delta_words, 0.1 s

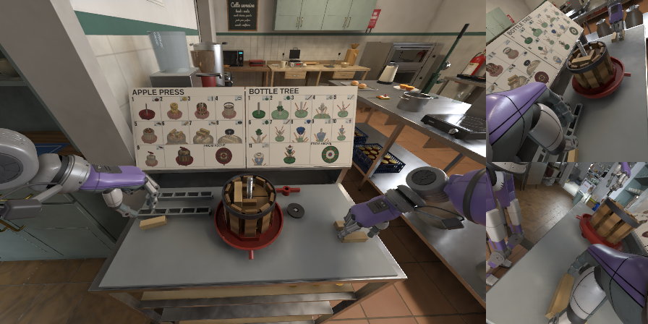R 344 475 252, 0 100 -1, -100 0 -4, 54, tips 15 0 125, 15 94 126, 6 44 74, -10 40 66. L -239 321 236, 0 100 0, -68 0 -73, 22, tips 15 -28 125, 24 -65 125, 7 -66 125, -10 -40 66. Base. Head -12 38. Camera 518, 0 61 79, 100 0 0

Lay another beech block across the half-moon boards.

R down 10 tipaway 0 open 8t500494500i500504500m500499500r500500499 L right 0 open 1t500500499i500500500m500500500r500500500 B500500500 E500500
